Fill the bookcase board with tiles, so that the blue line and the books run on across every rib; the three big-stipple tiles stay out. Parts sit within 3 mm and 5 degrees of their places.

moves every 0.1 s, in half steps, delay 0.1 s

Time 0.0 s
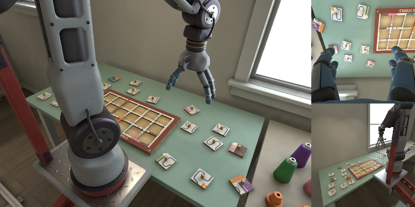C537 R530591391500600500417500555126t518426647i518574647m482574647r482426647e460483346

hold
B500499503
B500497510
B500495520
B500492530
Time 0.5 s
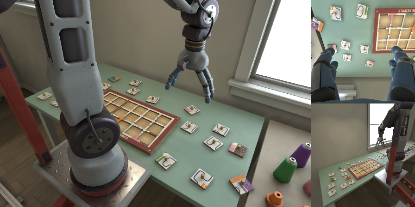C537 R528591393500600500416500554126t518426647i518574647m482574647r482426647e459483346

B500489540
B499486549
B498484558
B498482566
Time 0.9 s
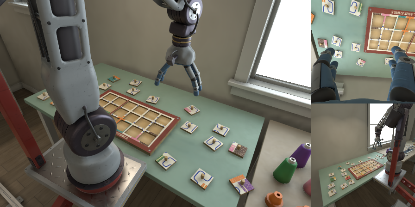C537 R518591403500600500410500543126t518426647i518574647m482574647r482426647e456483348

B497480572
B495479577
B494477580
B493477583
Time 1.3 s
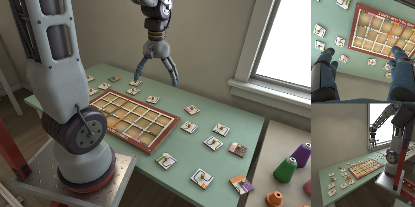C537 R498591416500600500403500524126t518426647i518574647m482574647r482426647e449483349

B491477585
B489478586
B488478584
B487479581
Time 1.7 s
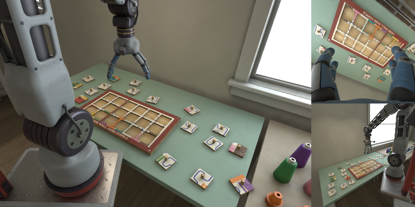C537 R470591423500600500400500499126t518426647i518574647m482574647r482426647e439483347

B487482577
B487484573
B488486567
B488489560
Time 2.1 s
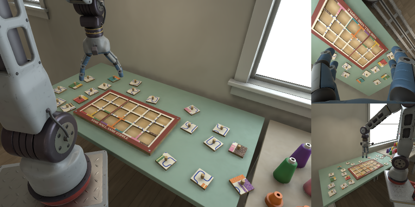C537 R444591422500600500403500478126t518426647i518574647m482574647r482426647e430483341

B490491551
B492493542
B493495533
B495497523
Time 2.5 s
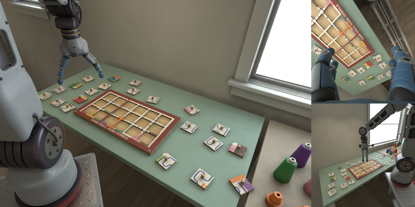C537 R426591417500600500407500464126t518426647i518574647m482574647r482426647e423483335

B498498512
hold
hold
hold
R510502496500502500500t500503500i500497500m500497500r500503500
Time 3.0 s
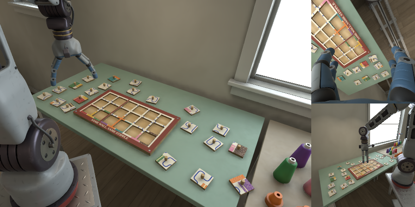C537 R422591416500600500408500461126t518426647i518574647m482574647r482426647e421483333

R523504490500506500500t500507500i500493500m500493500r500507500
R543510479500514500500t500510500i500490500m500490500r500510500
R565514470500520500500t500511500i500490500m500490500r500510500
R588518459500526500500t500509500i500490500m500490500r500510500
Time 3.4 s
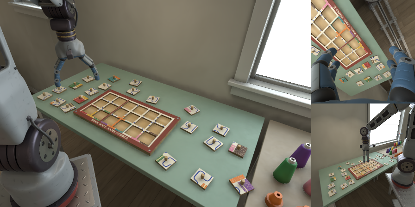C537 R427592414500600500406500466118t518433647i518567647m482567647r482433647e422483331

R605522452500532500500t500507500i500489500m500489500r500511500
R614526446499534499500t500505500i500489500m500489500r500511500
R620526444499536499500t500505500i500489500m500489500r500511500
R621526442499536499500t500506500i500489500m500489500r500511500
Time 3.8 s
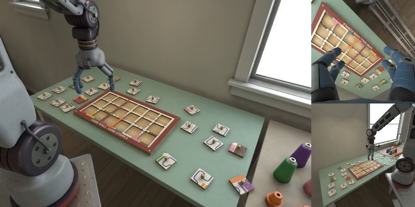C537 R447596405499600501401499486095t518443647i518554647m482554647r482446647e421483329

R621526442500536497500t500507500i500489500m500489500r500511500
R621526442500536497500t500508500i500489500m500489500r500511500
R622526441499536499500t500508500i500489500m500489500r500511500
R622528441497536497500t500509500i500488500m500488500r500512500
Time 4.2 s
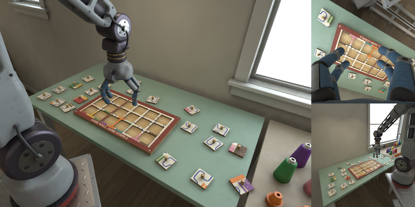C537 R472601393499600501401499512074t518451647i518541647m482541647r482459647e425483333

R622526441497536497500t500509500i500488500m500488500r500512500
R622526441499538499500t500509500i500488500m500488500r500512500
R624526442499538499500t500509500i500489500m500489500r500511500
R622528441499536499500t500510500i500494500m500494500r500506500
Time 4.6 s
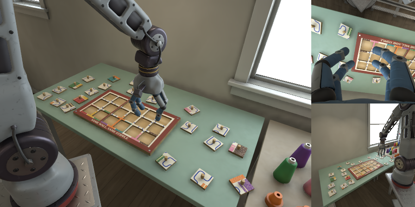C537 R497607381499600501407499537050t518462647i518528647m482528647r482472647e437484339

R621526439499536499500t500511500i500495500m500495500r500505500
R623526438499536499500t500511500
R624526439497536497500t500503499i500494498m500494498r500506498
R622528441497536497500t500509497i500485495m500485495r500515495
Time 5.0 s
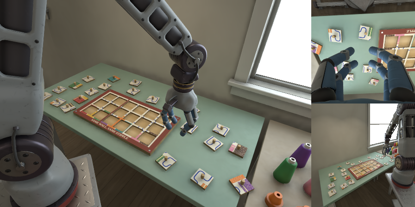C537 R522612368499600501420499560030t518475647i518521647m482521647r482479647e455489342

R621528439499536499500t500503500i500501500m500501500r500499500
R621528439499536499500t500505499i500496499m500496499r500503499
R620526438499536499500t500499501i500508502m500508502r500492502
R614526441499536499500
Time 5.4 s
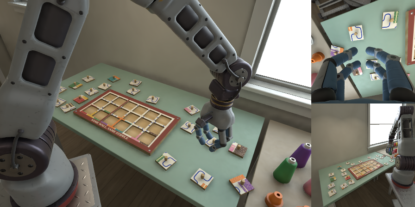C537 R547618356499600500438499578018t518481646i518515645m482515645r482485645e474497340

R607524444500534497500t500499501
R589520455500528497500
R568516464499520499500
R545510478499512499500
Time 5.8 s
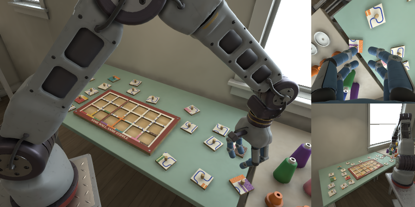C537 R569622345499600500458500591024t518480647i518519646m482519646r482481646e490508336

R524506488500508500500
R510500493
hold
R500500500
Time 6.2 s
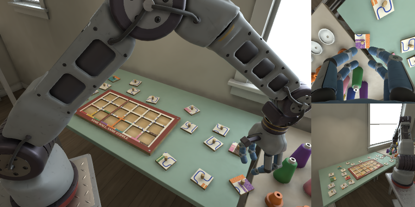C537 R575624341499600500464500593024t518480647i518520646m482520646r482480646e495512334

hold
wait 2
R499500501
hold
hold
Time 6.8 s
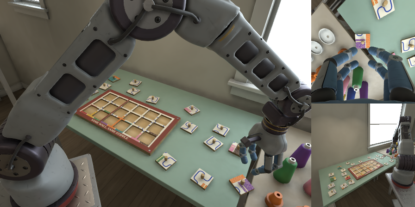C537 R575624341499600500464500593024t518480647i518520646m482520646r482480646e495512334

hold
R500504503
R500518503e497518506
R500536503e496536507
R499550501e497548508
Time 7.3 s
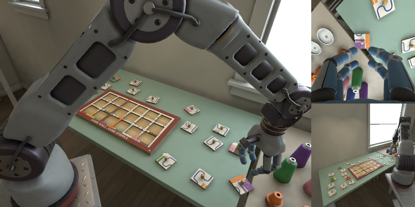C537 R575626342500600500464500593024t518480647i518520646m482520646r482480646e495513335

R500550500e498548507
R500548500e497546506
R500534497e496542504
R502516496e494524503
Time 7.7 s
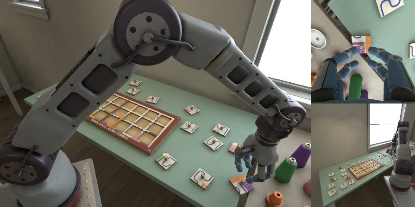C537 R575637342499600500464500593024t518480647i518520646m482520646r482480646e495524336

hold
hold
R500502500
hold
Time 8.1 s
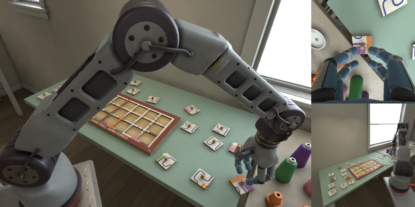C537 R575637342500600500464500593024t518480647i518520646m482520646r482480646e494527337

R500504500t500502500i500499500m500499500r500501500
R501516499t500505500i500496500m500496500r500504500
R504530496499500499500t500505500
R504532496t500505500i500496500m500496500r500504500
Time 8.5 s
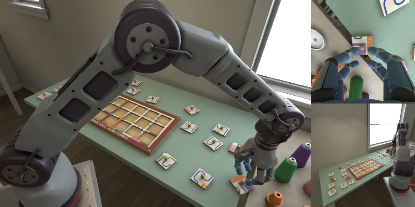C537 R575640341499600500464500593019t518483647i518518646m482518646r482482646e495527337

R501524499t500505500i500496500m500496500r500504500
Rt500505500i500496500m500496500r500504500
R500504500t500505500i500496500m500496500r500504500
Rt500501500i500501500m500496500r500504500
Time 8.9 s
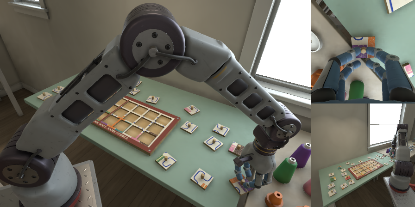C537 R576644341500600499464501593010t518488647i518514646m482513646r482487646e497529337

Ri500501500m500496500r500504500
Rm500496500r500504500
Rm500496500r500504500
Rm500496500r500504500
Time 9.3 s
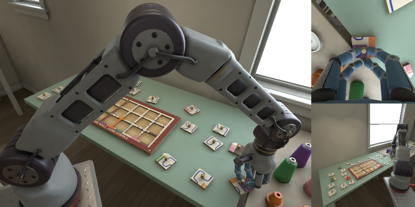C537 R576644341500600499464501593011t518489647i518515647m482509646r482491646e497529337

Rm500496500r500504500
Rt500505498i500494498m500495498r500505498
Rt500510496i500486495m500488494r500512494
Rt500515493i500479491m500482490r500518490
hold
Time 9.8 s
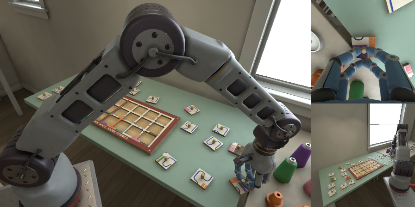C537 R576644341500600499464501593008t518490646i518514646m482506646r482494646e497529337

Rm500483491r500517491
R500488500
R499472501r500517491
R491456505501506499500
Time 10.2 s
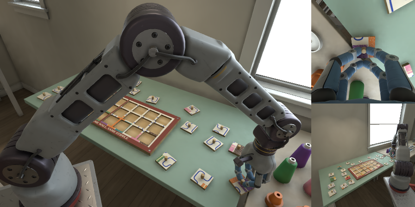C537 R576643341500600499464501593006t518491646i518513646m482505646r482495646e497529337

R483452511500512500500
R462458521500524500500
R442472535499536499500
R419484545499548499500
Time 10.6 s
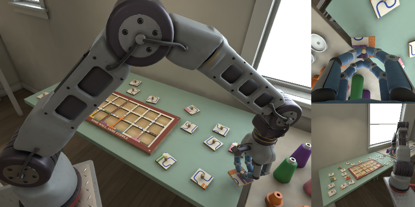C537 R572634343501600500472501596006t518491646i518513646m482505646r482495646e491523337

R403494554499558499500
R393498558499564499500
R386500562497568500500
R384500564497570500500
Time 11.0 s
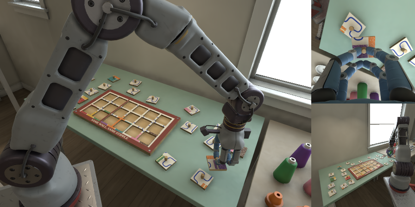C537 R553632354502600498511502599006t518491646i518513646m482505646r482495646e477513342

R383500565497570500500
R383500565497570500500
R382500566496570501500
R382498566496570501500
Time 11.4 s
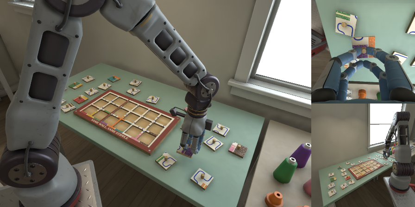C537 R529632367501600495556503583006t518491646i518513646m482505646r482495646e462506347

R379498566499570501500
R379500569499570501500
R377500570497570503500
R378500572497570503500
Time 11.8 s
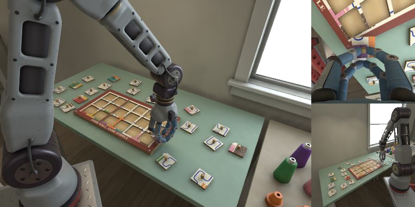C537 R504632380499600493589504546006t518491646i518513646m482505646r482495646e449502350

R378498572498570504500
R378500575498570504500
R380500576498570504500
R384500575501568504500
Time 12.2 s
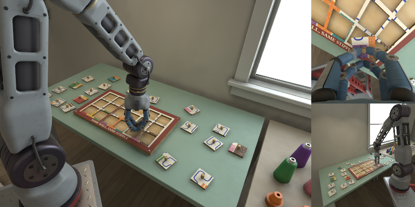C537 R479632395494600493600506499006t518491646i518513646m482505646r482495646e439500353

R390500572501566504500
R407502562501556504500
R426508550501542504500
R454514532500528503500
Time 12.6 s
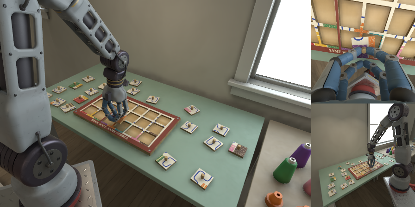C537 R456632409490599496589508456006t518491646i518513646m482505646r482495646e432500356

R474518519500516503500
R490512510501508501500
hold
hold
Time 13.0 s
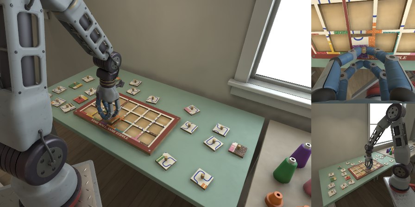C537 R449635413488599498582509444006t518491646i518513646m482505646r482495646e432500359

hold
R497510506
R494520508499502501500
R496522507
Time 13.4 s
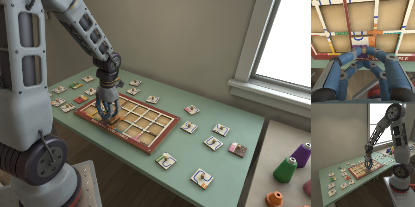C537 R448637414488599498582509443006t518491646i518513646m482505646r482495646e432501360

R499516501
R501510501
R503508500501500499500
R500508500503500492500
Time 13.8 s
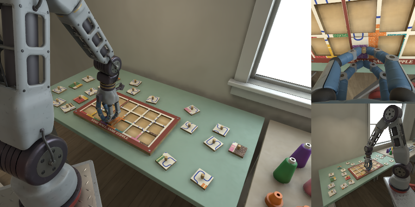C537 R448640415487599498581509443006t518491646i518513646m482505646r482495646e433502364

R496510498503500486500
R494512500503500483500
R494512500502500485500
R497506500502500490500
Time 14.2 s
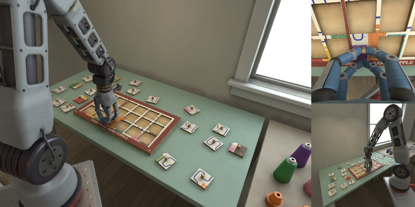C537 R447642415497600500582503443006t518491646i518513646m482505646r482495646e432502364

hold
R500502500
hold
Rt500510496i500485494m500487494r500513494
Rt500503499i500495498m500495498r500505498
R500500500t500499500i500501500m500501500r500499500
hold
Rt500499500m500501500r500499500
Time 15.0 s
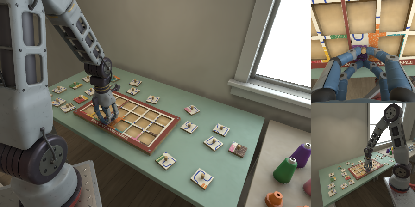C537 R447642415500600501582501443009t518489647i518514646m482507646r482493646e430501364

Ri500501500
Rt500497500i500503500m500502500r500498500
R500496500t500493500i500507500m500509500r500491500
R500492500t500491500i500508500m500511500r500489500
R500484500t500494500i500505500m500510500r500490500
R499478501i500502500
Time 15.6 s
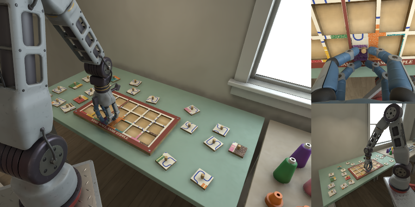C537 R447641415499600501582501443021t518483647i518520646m482514646r482486646e430501363

R491476505i500499500
R480480511i500498500
R460486521500498500500
R438492530
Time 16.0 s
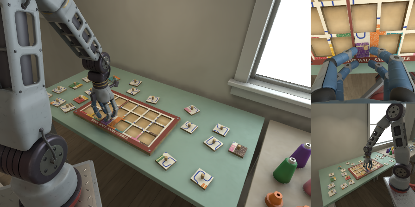C537 R445637416499600501582501443025t518480647i518522646m482519646r482481646e428500359

R418496541500496500500
R403498549500496500500
R393500556500494500500
R388502555
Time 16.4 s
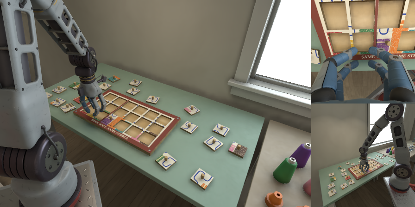C537 R430636424500600500583500445024t518480647i518520646m482519646r482481646e423501363

R388502555499496501500
R387500558500496503500
R387500558501494501500
R387500558501494501500
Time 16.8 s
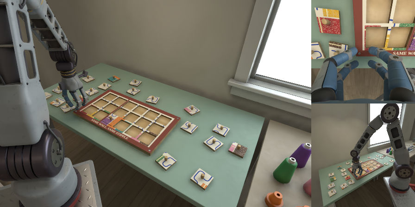C537 R406636435500600500585500447024t518480647i518520646m482519646r482481646e415504371

R392500554
R399502550500496500500
R415504544500496500500
R434508534
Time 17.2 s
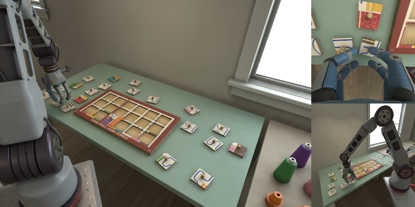C537 R384636446501600500587499450024t518480647i518520646m482519646r482481646e405509380

R460512521501498501500
R477516510
R491512505
hold
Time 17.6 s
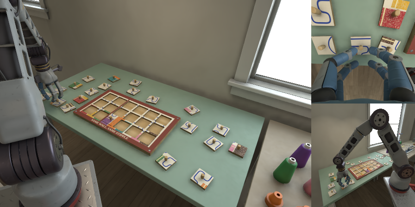C537 R374638451501600500588499452024t518480647i518520646m482519646r482481646e399512385

hold
hold
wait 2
R500500497
hold
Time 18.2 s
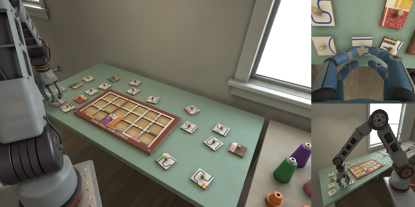C537 R373639451500600500588500452024t518480647i518520646m482519646r482481646e399513386

hold
hold
R496512501500502500500t500504500i500497500m500498500r500502500
R493524501t500505500i500495500m500496500r500504500
R494526500499502501500t500505500
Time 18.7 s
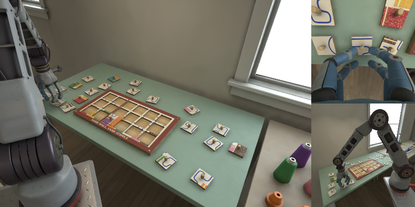C537 R373639451500600500587500451023t518481647i518520646m482519646r482481646e399513386

R499520499t500505500i500495500m500496500r500504500
Rt500505500i500495500m500496500r500504500
R500504500t500505500i500495500r500504500
Rt500505500i500495500m500496500r500504500
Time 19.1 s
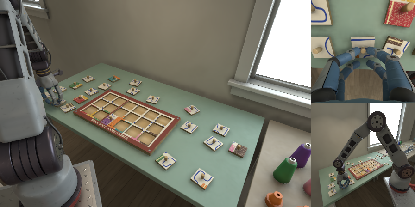C537 R372644451500600500587500451011t518487647i518514647m482515646r482485646e398515388

Rt500500499i500500499m500496501r500504501
Rt500499499i500500499r500504500
Rm500496500r500504500
Rm500494500r500505500
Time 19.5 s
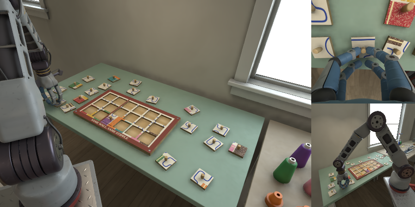C537 R372644451500600500587500451010t518488647i518514647m482511647r482490647e398515388

Rm500494500r500505500
Rt500503499i500495498m500495498r500504498
Rt500508497i500488495m500489494r500511494
Rt500513494i500481492m500483489r500517490
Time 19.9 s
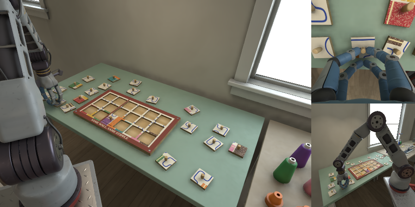C537 R372644451500600500587500451010t518487646i518514646m482507647r482493647e398515388

Rt500513494i500482492m500483490r500517490
R500498500t500513494i500482492m500483490r500517490
R500486500m500483491r500517491
R501470499
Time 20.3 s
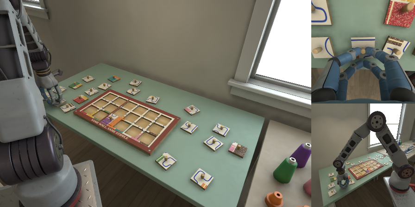C537 R372644451500600500587500451006t518489646i518512645m482505645r482495645e398515388

R510456496500494500500
R524452494500488500500
R550458486500476503500
R576472479498464504500
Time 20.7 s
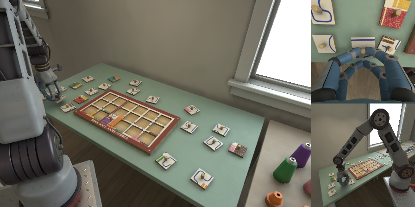C537 R375636450500600500589500454006t518489646i518512645m482505645r482495645e401511383

R604486471497452503500
R620494468497442503500
R633498464496436504500
R639500464496434504500
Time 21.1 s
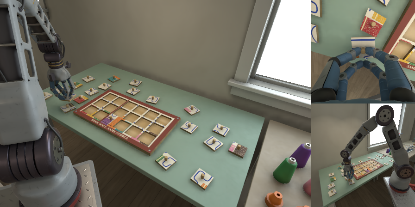C537 R394632445497600498599502484006t518489646i518512645m482505645r482495645e411506377

R640500466496432504500
R638500467496432501500
R638500470496432501500
R638500470494432500500
